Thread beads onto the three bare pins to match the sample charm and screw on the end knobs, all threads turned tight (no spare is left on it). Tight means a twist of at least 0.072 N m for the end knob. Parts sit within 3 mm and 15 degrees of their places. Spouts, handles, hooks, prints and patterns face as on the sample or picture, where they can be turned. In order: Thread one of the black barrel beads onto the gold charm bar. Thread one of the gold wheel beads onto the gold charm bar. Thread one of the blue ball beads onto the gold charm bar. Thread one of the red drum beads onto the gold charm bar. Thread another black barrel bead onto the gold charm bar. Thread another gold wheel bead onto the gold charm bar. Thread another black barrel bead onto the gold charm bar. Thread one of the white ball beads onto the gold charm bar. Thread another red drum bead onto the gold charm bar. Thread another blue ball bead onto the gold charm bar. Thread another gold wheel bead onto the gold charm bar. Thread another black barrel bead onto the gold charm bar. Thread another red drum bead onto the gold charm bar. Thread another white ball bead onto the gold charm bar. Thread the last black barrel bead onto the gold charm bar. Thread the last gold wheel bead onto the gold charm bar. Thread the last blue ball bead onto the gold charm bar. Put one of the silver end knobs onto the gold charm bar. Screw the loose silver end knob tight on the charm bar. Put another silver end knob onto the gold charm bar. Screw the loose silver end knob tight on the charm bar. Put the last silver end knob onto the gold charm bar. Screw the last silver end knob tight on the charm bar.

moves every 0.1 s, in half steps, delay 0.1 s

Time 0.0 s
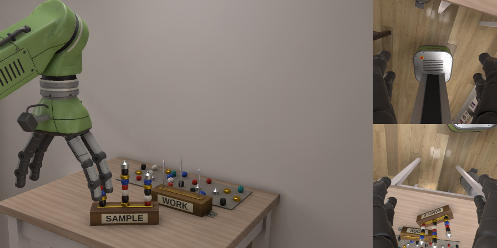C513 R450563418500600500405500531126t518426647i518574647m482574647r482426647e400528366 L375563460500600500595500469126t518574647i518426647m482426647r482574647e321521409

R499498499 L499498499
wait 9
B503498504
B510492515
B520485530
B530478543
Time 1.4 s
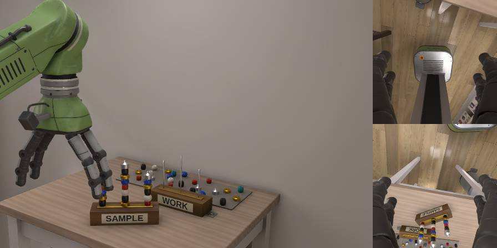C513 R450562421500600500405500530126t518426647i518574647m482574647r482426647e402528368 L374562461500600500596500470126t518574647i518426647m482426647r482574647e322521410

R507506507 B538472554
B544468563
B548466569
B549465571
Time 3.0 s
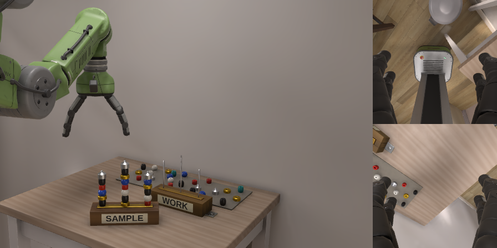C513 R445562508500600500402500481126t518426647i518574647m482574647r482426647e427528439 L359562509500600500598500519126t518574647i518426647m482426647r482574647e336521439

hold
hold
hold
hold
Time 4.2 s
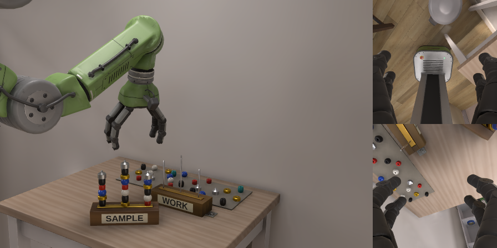C513 R473565498489598516417500444097t518442647i518555647m482555647r482445647e431531434 L359563510500600500598500519126t518574647i518426647m482426647r482574647e336521439

R590494462464464465500t500507500i500489496m500489496r500511496e529486534
R577494466463468458500t500508500i500489491m500489491r500511491e516504527
R563492469465472458500t500509499i500488485m500488485r500512485e500510514
R552490475470476459500t500509495i500489487m500489487r500511487e492514506
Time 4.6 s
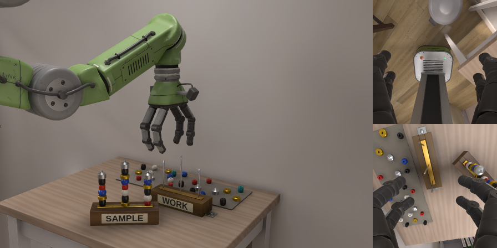C513 R494565489509599493436500423074t518450647i518540643m482541643r482459643e438528441 L359563510500600500598500519126t518574647i518426647m482426647r482574647e336522439

R539490483477482466500t500509492i500490492m500489492r500511492e492516503 Le500490500
R525492488486488475500t500509489i500490497m500490497r500510497
R513494496491494486500t500512488i500494499m500494499r500506499
R501500499497498494500t500510492i500495500m500496500r500504500
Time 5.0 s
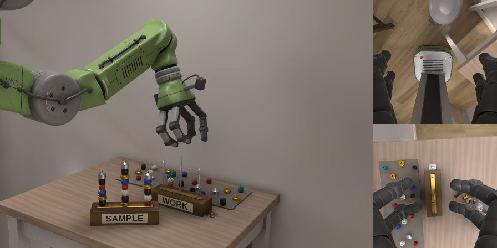C513 R504563484534592479448500415049t518463639i518527631m482527631r482473631e436531441 L359563510500600500598500519126t518574647i518426647m482426647r482574647e336521439

R499498499t500508495i500498500m500498500r500502500
Rt500506499
Rt500505500
hold
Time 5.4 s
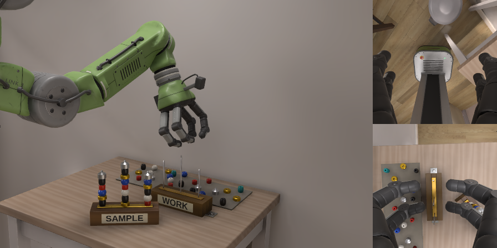C513 R505563485537591478449500414033t518474631i518523631m482523631r482477631e436531441 L359563510500600500598500519126t518574647i518426647m482426647r482574647e336521439

R499498496t500502500
R497498494
hold
hold
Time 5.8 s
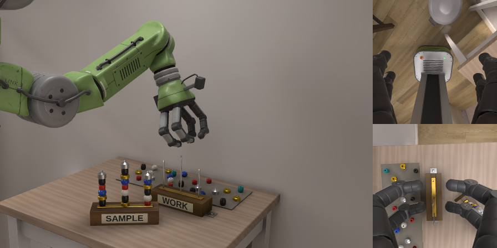C513 R505563484537591478449500414029t518477631i518523631m482523630r482477631e436531441 L359563510500600500598500519126t518574647i518426647m482426647r482574647e336521439

hold
R489506520500486500500i500499500m500499500r500501500
R479516547500472500500t500503498i500494498m500494498r500506498
R468528570500460500500t500501500i500499500m500499500r500501500
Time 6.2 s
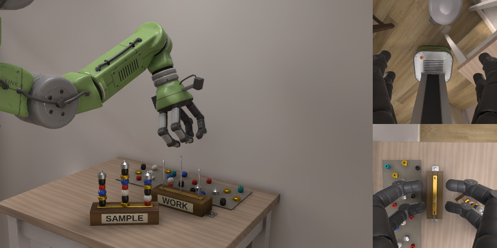C513 R503564488538591481455500411029t518478631i518522630m482522630r482478630e435532441 L359563510500600500598500519126t518574647i518426647m482426647r482574647e336521439

R462534585500452500500t500504499i500494498m500494498r500506498
R457538593501446501500t500500501i500501501m500501501r500499501
R459538594503446500500
R457536593503446500500
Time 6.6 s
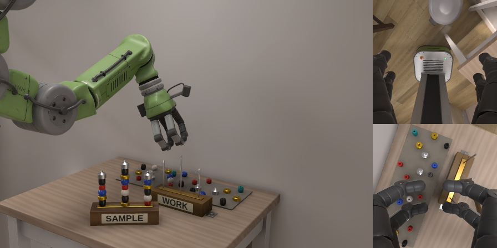C513 R495572507542591495490499401023t518480630i518519630m482519630r482481630e434536444 L359563510500600500598500519126t518574647i518426647m482426647r482574647e336521439

R456536591503446500500
R456538591503446500500
R455540593503446500500
R455540593503446500500
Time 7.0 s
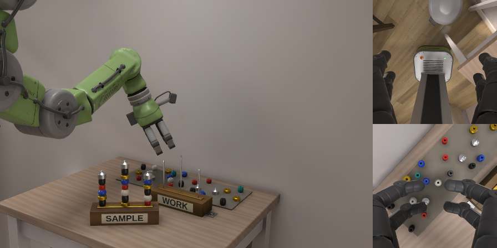C513 R486581528541591512529499404025t518479631i518520630m482520630r482480630e433539450 L359563510500600500598500519126t518574647i518426647m482426647r482574647e336521439

R456540588503448500500
R459540580503452500500
R463538570501456501500
R471532553503468503500
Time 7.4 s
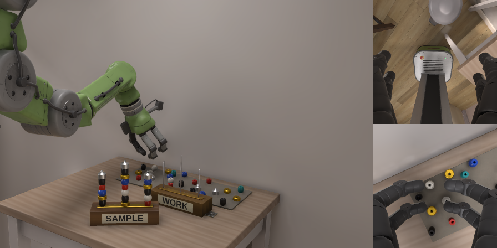C513 R477590548534591525562499422025t518479631i518520630m482520630r482480630e433541457 L359563510500600500598500519126t518574647i518426647m482426647r482574647e336521439

R481524534504478501500
R490514516503488500500
hold
hold
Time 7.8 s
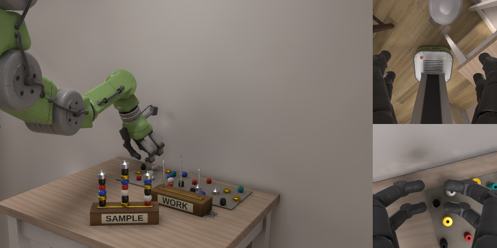C513 R473595555529591531573500431025t518479631i518520630m482520630r482480630e433541461 L359563510500600500598500519126t518574647i518426647m482426647r482574647e336521439

hold
hold
hold
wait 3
R500510497
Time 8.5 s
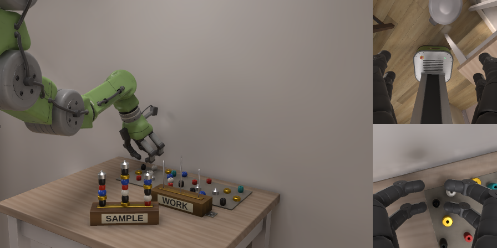C513 R473595555529591531573500431025t518479631i518520630m482520630r482480630e433541461 L359563510500600500598500519126t518574647i518426647m482426647r482574647e336521439

R500522494
R500524494
R499520496t500503500i500497500m500497500r500503500
R499514499t500505500i500495500m500495500r500505500
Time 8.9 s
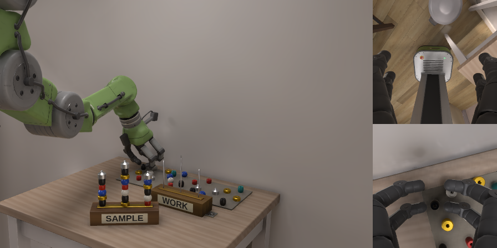C513 R474600554529591531573500431025t518479631i518520631m482520630r482480630e433542461 L359563510500600500598500519126t518574647i518426647m482426647r482574647e336521439

R499508499t500505500
Rt500504500i500495500m500495500r500505500
Rt500503500i500495500m500495500r500505500
Rt500503500i500495500m500495500r500505500
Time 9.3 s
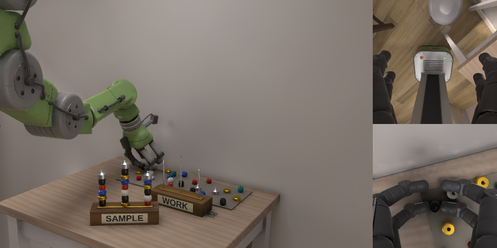C513 R474602554529591531573500431014t518485631i518515631m482515630r482485630e433543461 L359563510500600500598500519126t518574647i518426647m482426647r482574647e336521439

Rt500503500i500495500m500501500r500499500
Rt500504500i500495500m500501500r500499500
Rt500504500i500495500
Rt500504500i500495500
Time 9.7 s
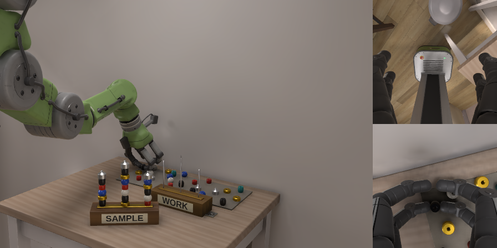C513 R474602554529591531573500431004t518489631i518509631m482515631r482486631e433543461 L359563510500600500598500519126t518574647i518426647m482426647r482574647e336521439

Rt500504500i500496500
Rt500504500
R500490494500502500500t500502500i500499500
R503470486500508500500t500501498i500496497m500497498r500504498
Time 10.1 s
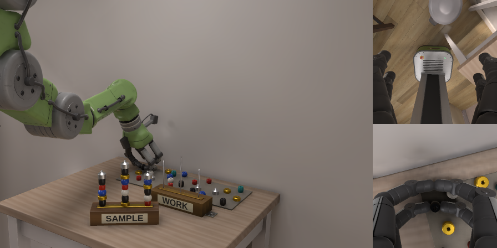C513 R474602554529591531572500431000t518493632i518506631m482515631r482485631e433543461 L359563510500600500598500519126t518574647i518426647m482426647r482574647e336521439

R511452466500520500500t500500498i500496497m500496498r500504498
R522444437500540500500t500501498i500495497m500495498r500504498
R529444413500556500500t500502499m500496499
R533446403499564499500
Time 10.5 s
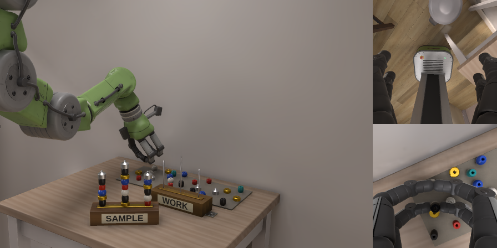C513 R477592544535591524556501417000t518492630i518505630m482513630r482486630e433542457 L359563510500600500598500519126t518574647i518426647m482426647r482574647e336521439

R534450399499566499500
R533452401499566499500
R531454399497566500500
R530458398497566500500
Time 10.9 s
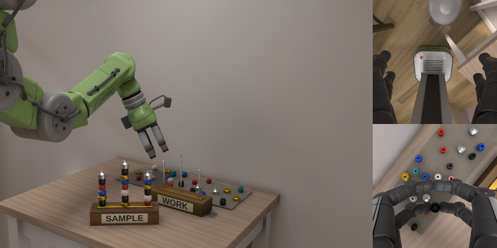C513 R485581522542590505510501401000t518492631i518505630m482513630r482486630e432541449 L359563510500600500598500519126t518574647i518426647m482426647r482574647e336521439

R530460398497566500500t500501499i500497499
R527464403497562500500
R522474418497554500500
R516488438497542500500
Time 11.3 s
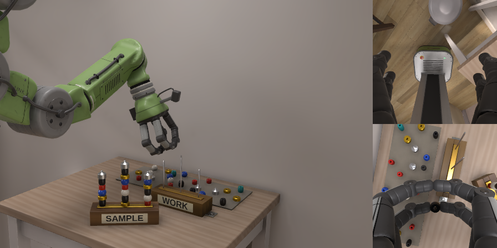C513 R491573501539591486465501406000t518492631i518505631m482513630r482486630e432537444 L359563510500600500598500519126t518574647i518426647m482426647r482574647e336521439

R511496457497528500500
R504498479499514499500
hold
hold
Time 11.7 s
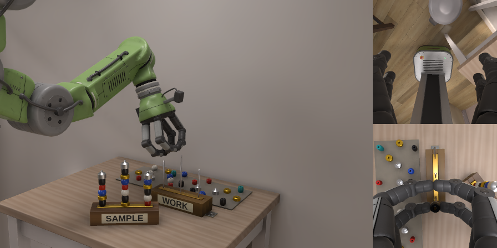C513 R493572493537591478449500414000t518492631i518505631m482513630r482486630e433536442 L359563510500600500598500519126t518574647i518426647m482426647r482574647e336521439

Ri500498498
R499502496
R499512496
R499516496
R500512497
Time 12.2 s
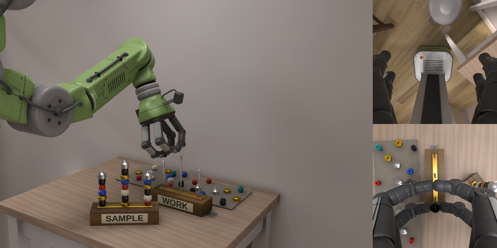C513 R493574493537590478449500414000t518492630i518505630m482513630r482486630e433536442 L359563510500600500598500519126t518574647i518426647m482426647r482574647e336521439

R499510499
R499510499
R497514497
R499522496
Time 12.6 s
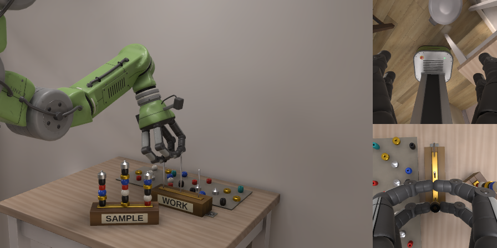C513 R493577493537590478449500414000t518492630i518505630m482513630r482486630e432538442 L359563510500600500598500519126t518574647i518426647m482426647r482574647e336521439

R500532497
R499542499
R497546497
R497544497
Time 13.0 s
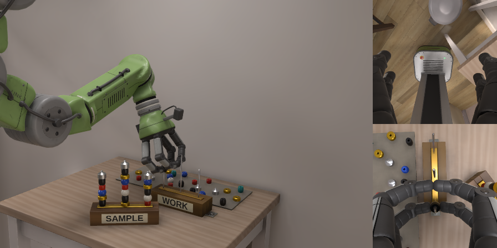C513 R493584493537590478449500414000t518492630i518505630m482513630r482486630e432541441 L359563510500600500598500519126t518574647i518426647m482426647r482574647e336521439

R499536499t500500499i500500499m500498499r500502499
R499524499t500493500i500507500m500502500r500498500
R499512499t500487502i500516501m500507500r500493500
Rt500486501i500517501m500509500r500492500
